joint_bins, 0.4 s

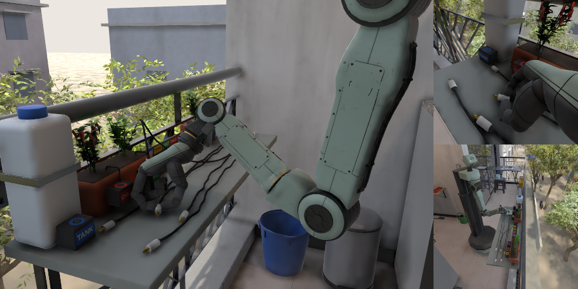R joints -5 3 120 44 -102 -15, 436 210 5, -34 32 -89, 68 73 1, 0, tips 22 42 128, 25 68 130, 8 53 77, -13 50 69. Torso joints 536. Base. Camera -155 613 371, 68 -68 -28, -70 -71 0

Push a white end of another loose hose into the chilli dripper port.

111 138 150 101 112 112 1 128 129 127 128 127 127 128 129 127 128 129 127 128 128 128 128
